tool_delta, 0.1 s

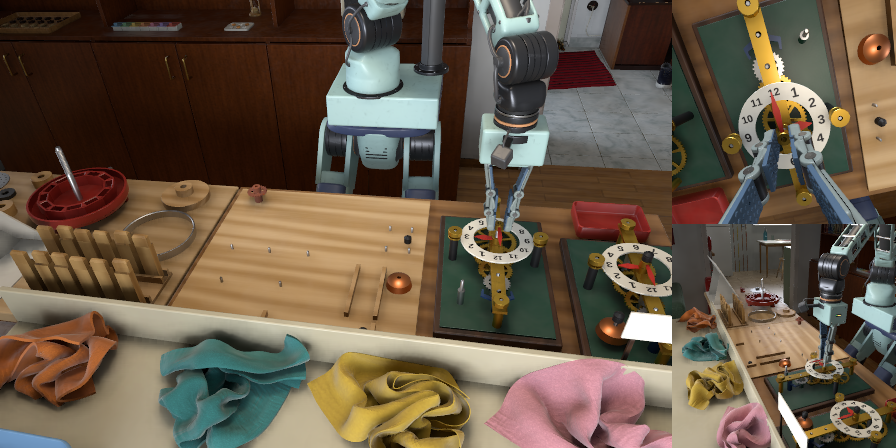R 249 556 715, 1 100 0, -98 1 20, 15. Base. Camera 681, -4 61 79, 100 6 0

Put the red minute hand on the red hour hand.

R500500511500500500493 B500500500
